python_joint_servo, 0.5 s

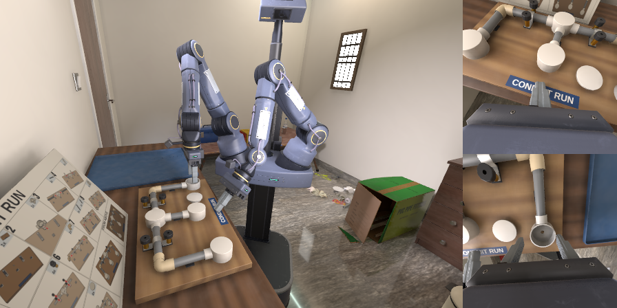R joints 22 13 13 131 -37 39 -104, 316 -271 77, 0 1 -100, -82 -57 0, 67. L joints -64 64 -34 115 -29 -27 37, 442 -123 35, 51 -47 -72, -67 -74 1, 0. Torso joints 532. Base. Camera 1032 40 478, -91 -19 -36, -22 97 4
right.servo_j([0.384, 0.235, 0.232, 2.282, -0.653, 0.686, -1.807])
right.gripper.move(0.067)
left.servo_j([-1.117, 1.114, -0.598, 2.006, -0.499, -0.470, 0.644])
left.gripper.move(0.000)
torso.move(0.532)
base.move(0.000, 0.000, 0.000)

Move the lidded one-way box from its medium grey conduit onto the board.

right.servo_j([0.208, 0.412, 0.318, 1.994, -0.622, 0.894, -1.646])
right.gripper.move(0.073)
left.servo_j([-1.096, 1.140, -0.579, 1.998, -0.518, -0.429, 0.652])
torso.move(0.531)
